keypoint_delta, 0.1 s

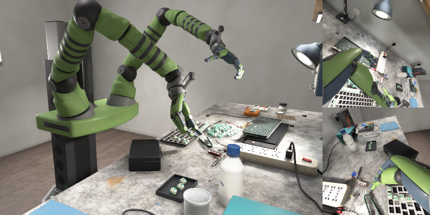R 128 282 835, 60 77 -23, -61 25 -75, 0, tips 16 30 146, 15 55 144, 6 34 82. L 251 65 1030, -43 42 -80, -87 -43 24, 118, tips 15 27 141, 23 -110 144, 6 -110 144. Camera 345, 0 22 97, 100 -1 0

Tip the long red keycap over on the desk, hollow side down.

R509506488501500502502500502t498498499i500500500m500499500
